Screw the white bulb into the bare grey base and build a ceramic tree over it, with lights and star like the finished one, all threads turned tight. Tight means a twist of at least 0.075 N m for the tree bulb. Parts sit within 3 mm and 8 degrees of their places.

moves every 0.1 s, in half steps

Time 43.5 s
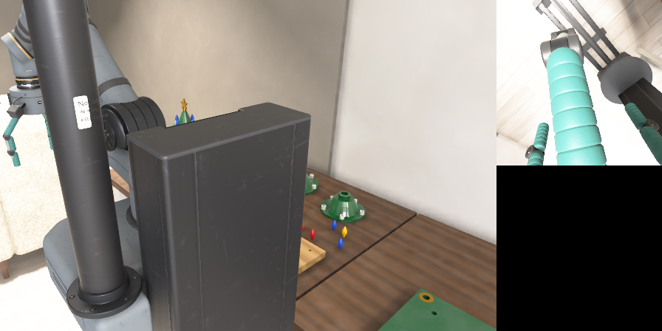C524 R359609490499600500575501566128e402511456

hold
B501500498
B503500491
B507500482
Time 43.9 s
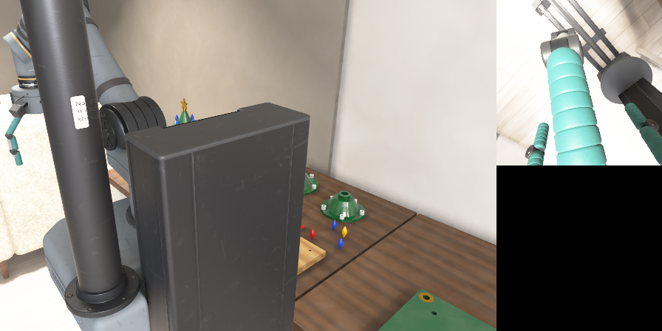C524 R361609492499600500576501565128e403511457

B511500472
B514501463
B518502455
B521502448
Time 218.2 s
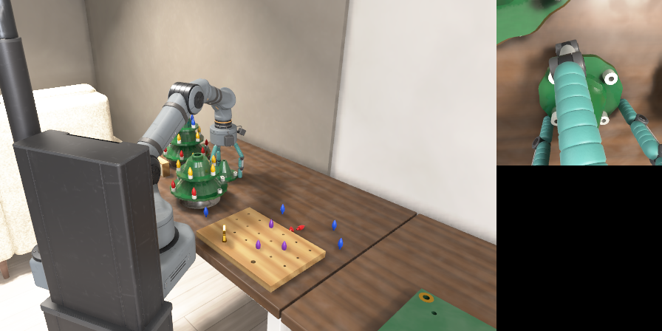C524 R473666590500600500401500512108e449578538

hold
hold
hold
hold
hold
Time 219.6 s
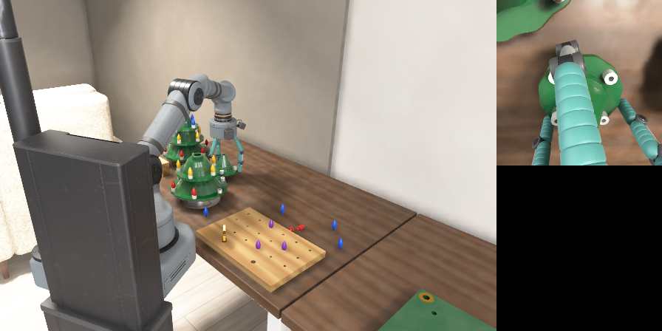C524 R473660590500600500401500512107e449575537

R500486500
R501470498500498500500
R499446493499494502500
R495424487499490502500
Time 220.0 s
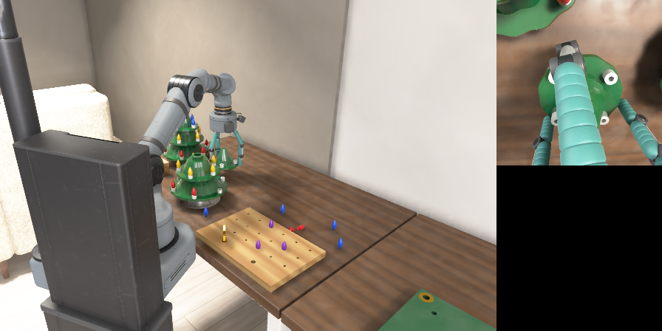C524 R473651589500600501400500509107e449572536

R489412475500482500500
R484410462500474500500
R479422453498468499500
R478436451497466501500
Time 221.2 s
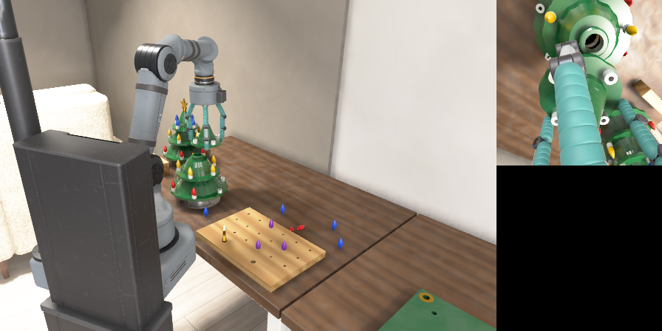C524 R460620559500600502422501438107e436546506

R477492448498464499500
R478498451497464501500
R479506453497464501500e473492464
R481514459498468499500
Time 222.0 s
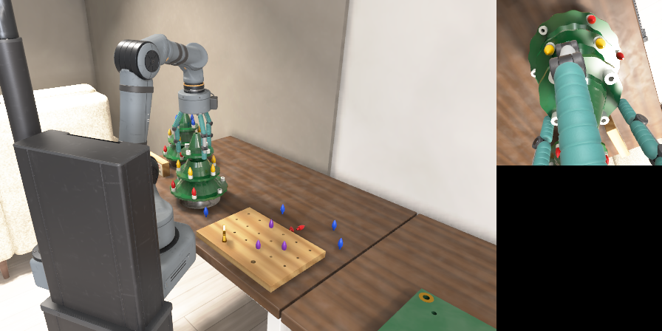C524 R454623546501600501447501415107e428542493

hold
hold
hold
R500502500
R500506500500498500500
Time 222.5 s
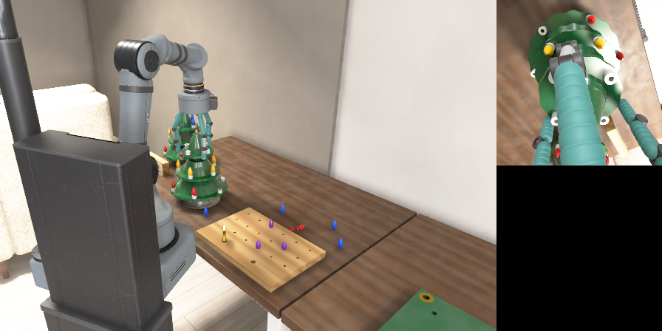C524 R454624546501600501447501415107e428542493

R500508500
R500508500
R500510500
R500510500
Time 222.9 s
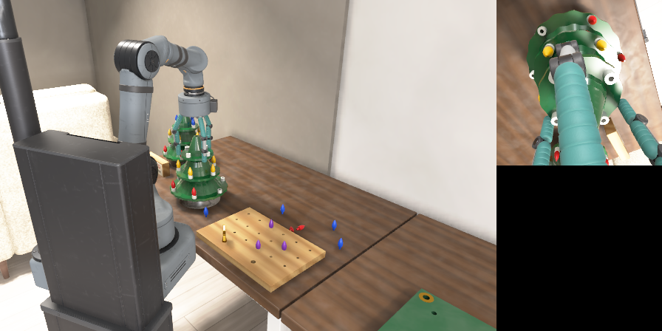C524 R454626546501600501447501415107e428543493

R500510500
R500510500
R500508500
R500508500
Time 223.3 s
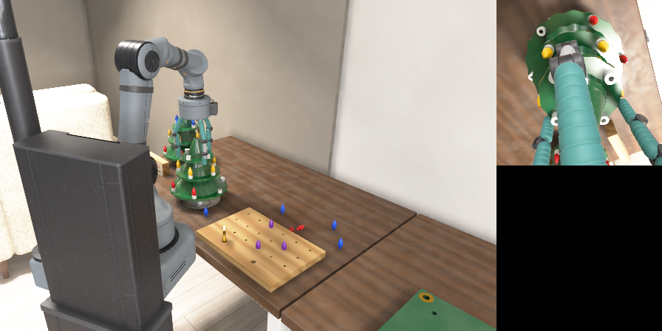C524 R454628546501600501447501415107e428543494

hold
hold
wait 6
R500500500500500500513
hold
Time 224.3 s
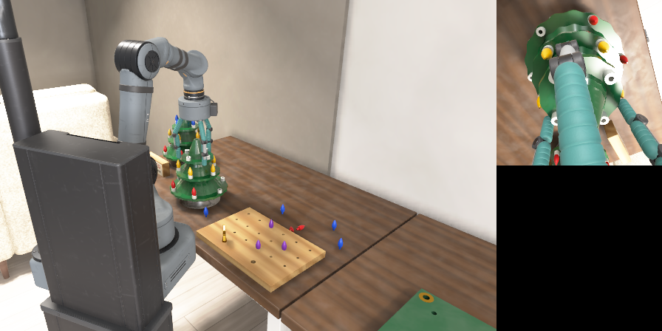C524 R454629546501600501447501415108e428543494

hold
hold
hold
hold
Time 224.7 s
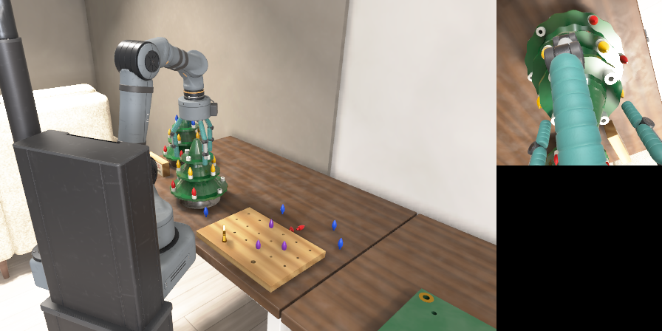C524 R454629546501600501447501415121e428543494

R500488500
R500474500
R501452498
R501432498500502500460
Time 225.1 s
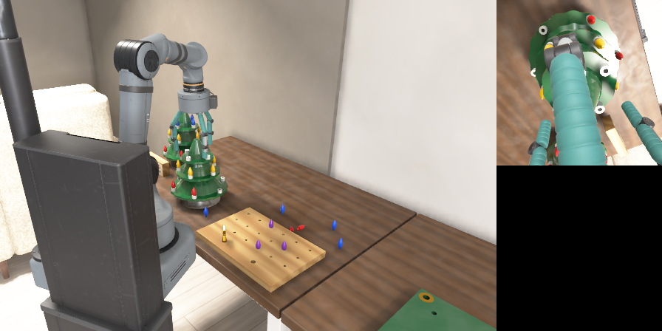C524 R454621546501600501447502415120e428542493

R502428490500508500460
R505436478499516502460
R512452455499532502460
R517470433499546502460
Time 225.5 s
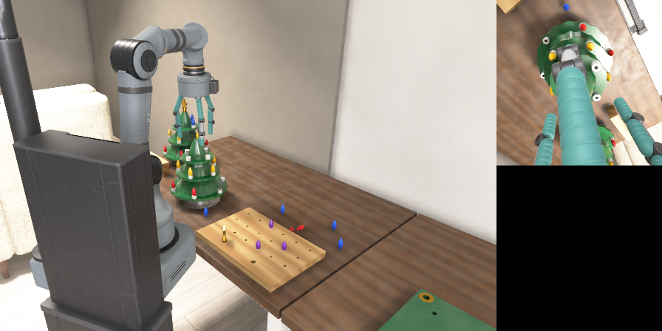C524 R456608539501600502433502426096e427541488

R520492421497554501460
R522512418497558501460
R522532418497560501460
R520546421497556501460e460500478
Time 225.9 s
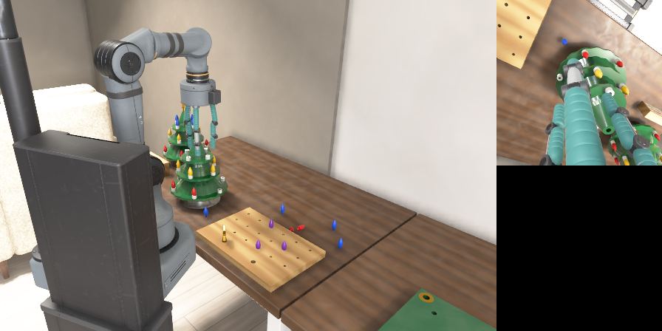C524 R461612521500600502408501461059e422541478

R515562437497546501460e464500497
R510574454498532499500e479500504
R505590474496516498500
R502602490
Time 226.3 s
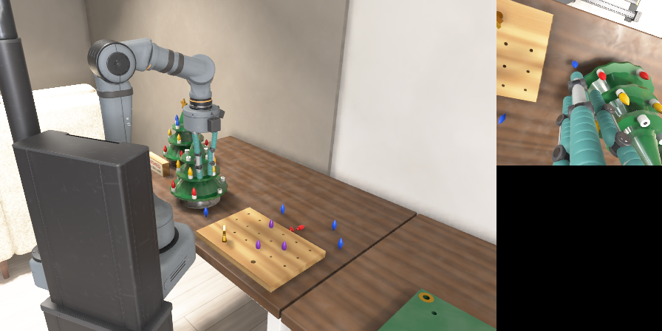C524 R463629513499600501402500480024e417541478

R500604500
R499596502
R498576499
R501558498
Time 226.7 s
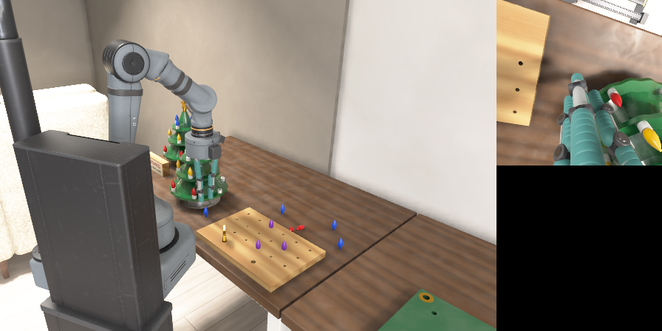C524 R463647513500600500402500480024e424542483

R500542500
R498528499
R498514499
hold
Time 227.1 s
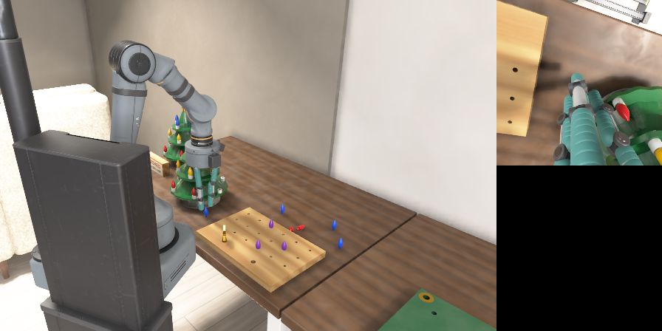C524 R463654513500600500402500480024e427542485

hold
R502512501
R502524501
R499530502
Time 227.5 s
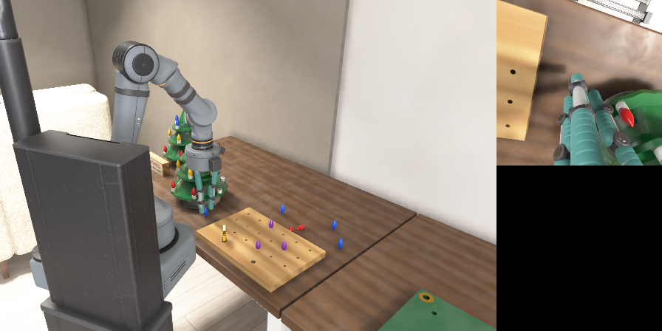C524 R464657513500600500402500480024e429543487

R499530502
R500526500
R501518498
R501508498
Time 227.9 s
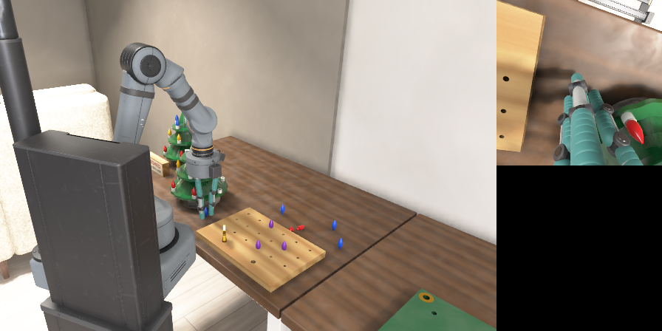C524 R463662513500600500402500480024e432544489

hold
R500500500
R500500500500502500489
hold
hold
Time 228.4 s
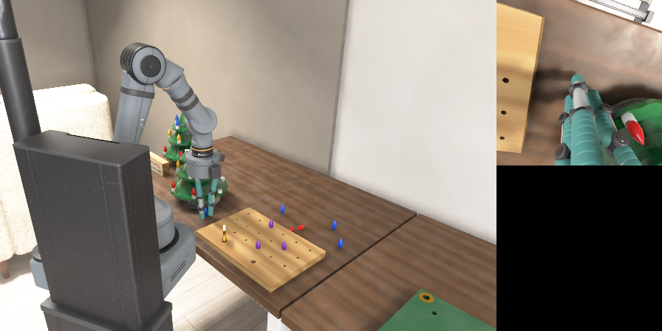C524 R463662513500600500402500481018e432544489

hold
hold
hold
R500488500
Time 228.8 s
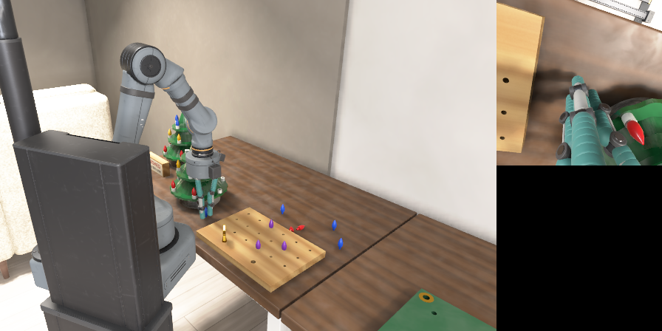C524 R463662513500600500402500481017e432544489

R500472500
R499446502
R497424503
R494400508
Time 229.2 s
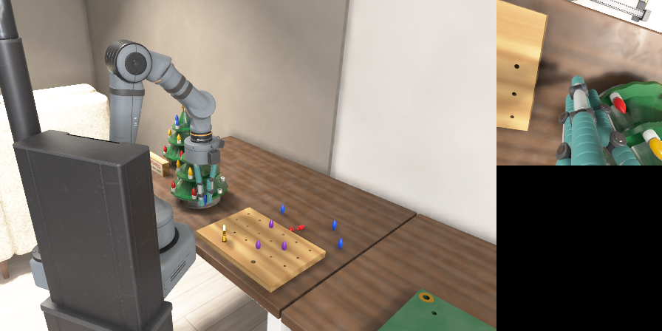C524 R463648514501600501402501481017e425542484

R488386517
R477382531
R466390546
R459412558
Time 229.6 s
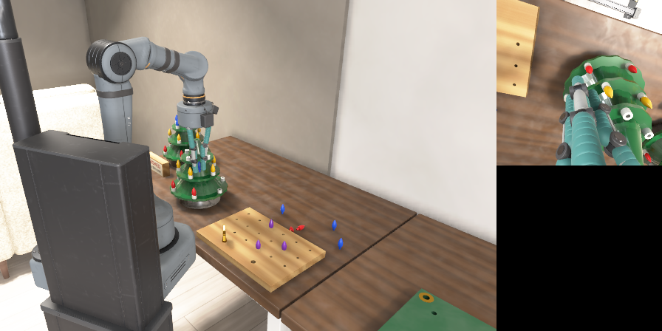C524 R457623521501600501402501481017e417541478

R456436564
R458462560
R464484552
R476500535
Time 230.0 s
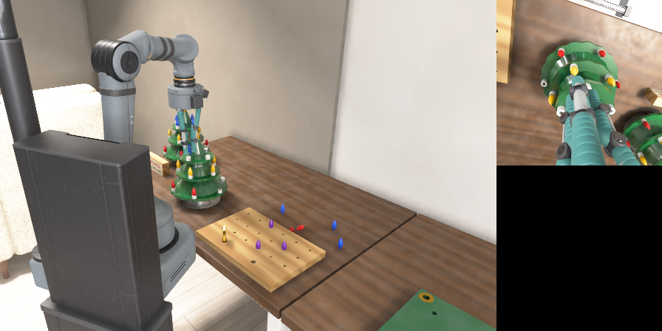C524 R449616533500600500402500480017e418541482

R487508520
R494508508
hold
hold
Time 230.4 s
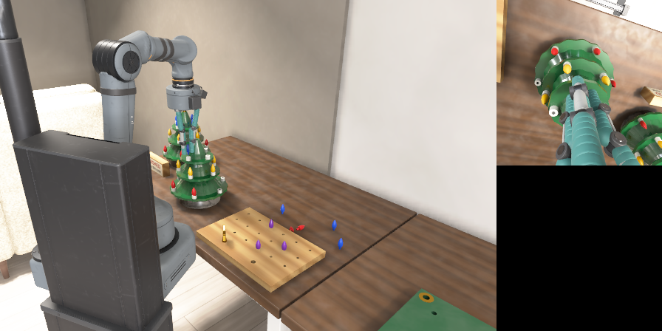C524 R448617535500600500402500480017e419542483

hold
R500502500
R500506500
R500508500
R500510500
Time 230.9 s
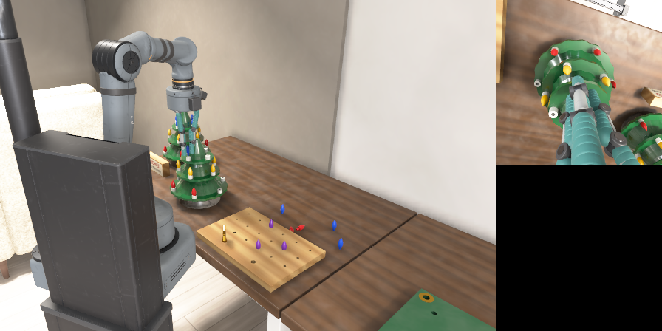C524 R448618535500600500402500480017e419542483

R501510498
R501510498
R500510500
R500510500
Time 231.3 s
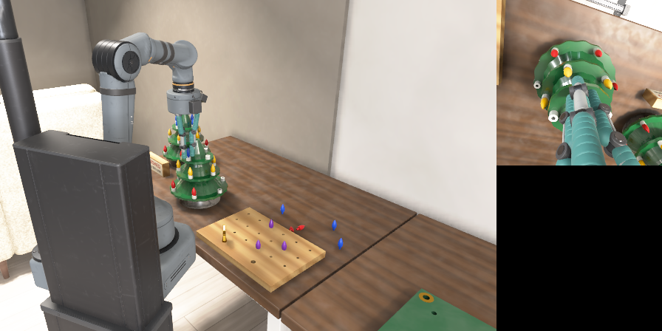C524 R448620534500600500402500480017e419542483

R500508500
R500504500
hold
hold
R500500500500498500512
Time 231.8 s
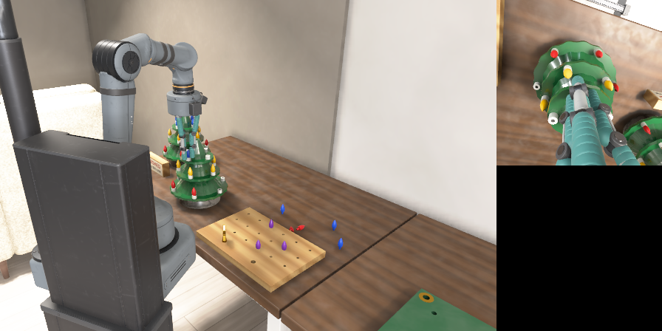C524 R448622534500600500402500480017e419542483

hold
hold
hold
hold
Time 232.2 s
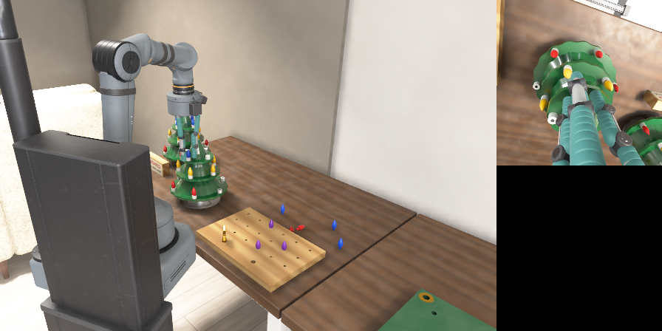C524 R448622534500600500402500480029e419542483

hold
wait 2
R500486500
R500470500
R506454501e496500500
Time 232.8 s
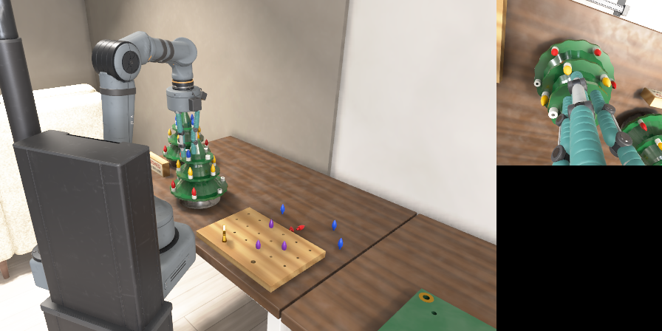C524 R448617534500600501402500480029e418541483

R517446497
R542460490
R572484486
R600514483
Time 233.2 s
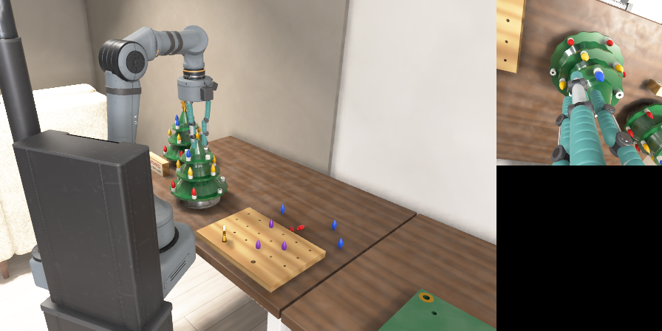C524 R459611532500600501402500479029e422541485

R615538479
R618554476
R618564476
R615568477
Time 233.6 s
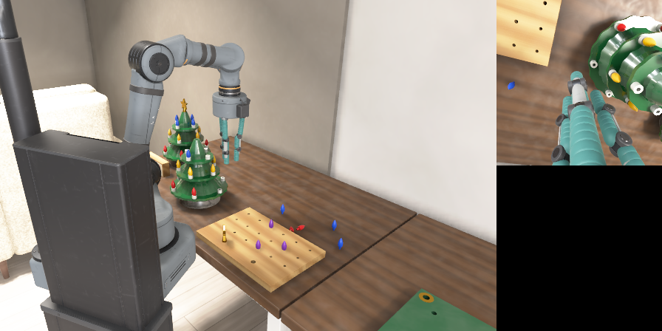C524 R482621528499600500402499480029e437543491

R613572478
R612576480
R609576481
R600574481
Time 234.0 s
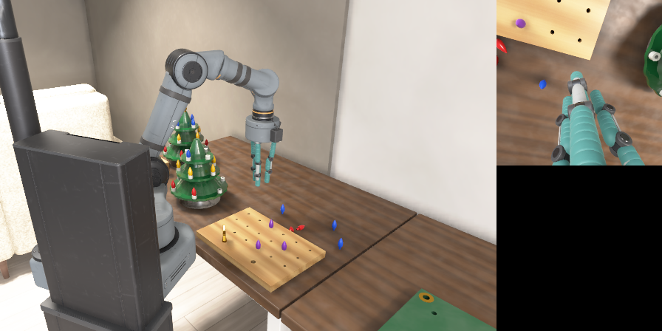C524 R509639523499600500402499480029e457548497

R589570483
R569560487
R552548491
R533534495502500496500
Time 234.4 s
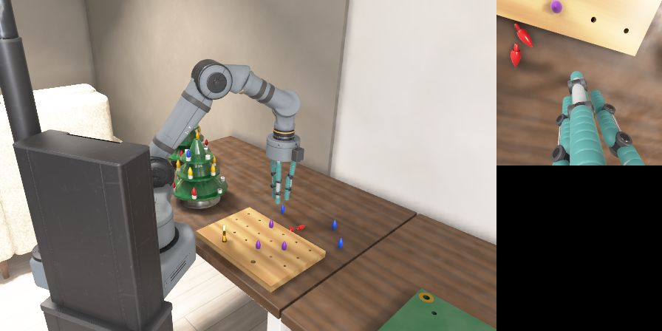C524 R523652520499600500402499480029e472555499

R518522499
hold
R502502501
hold
hold
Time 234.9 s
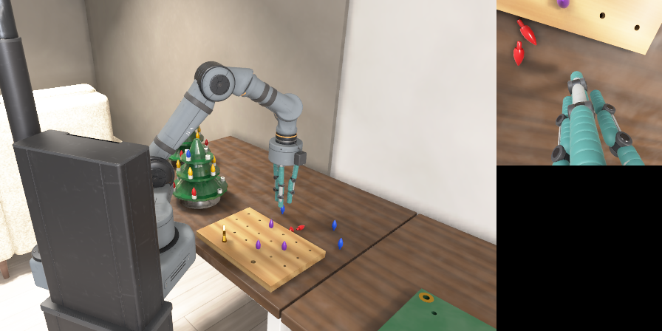C524 R525653520500600501402500480029e474556499

R500512500
R500524500
R500530500
R500530500e501518503
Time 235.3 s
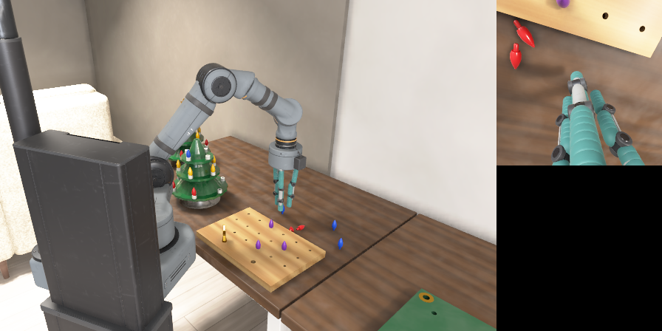C524 R525658520500600500402500480029e476558500

R500526500
R499518502
R500510500
hold
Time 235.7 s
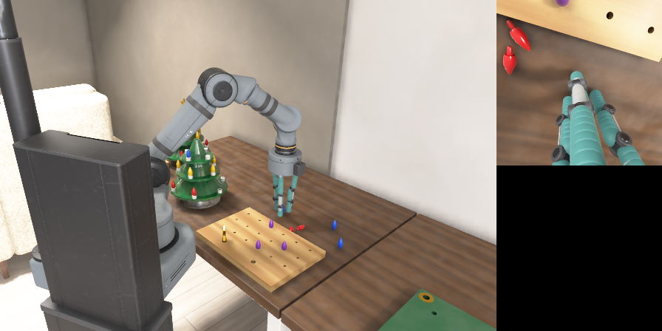C524 R525662520500600501402500480029e476561500

hold
R500500500500500500484
hold
hold
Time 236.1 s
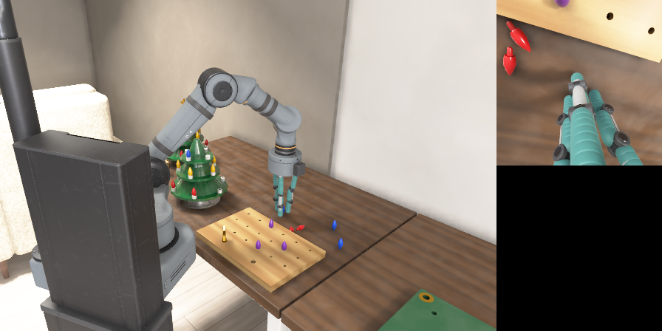C524 R525662520500600501402500480021e476561500

hold
hold
hold
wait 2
R500488500
